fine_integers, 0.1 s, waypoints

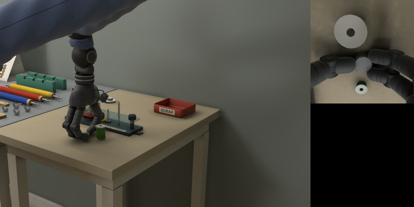R 572 -166 4, -1 0 -100, -99 -15 1, 16, tips 0 -21 157, 15 18 160, -15 18 160. Base. Camera -244 -1187 506, 72 64 -29, 67 -74 2
57239,-16559,420,23807,-20461,-126,1647,0,-2090,15743,1517,1797,15992,-1517,1816,16007,0,0,0

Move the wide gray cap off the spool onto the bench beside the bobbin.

57274,-16549,534,23724,-20528,-90,148,0,-1790,15643,1517,1397,15792,-1517,1516,15807,2,0,-6
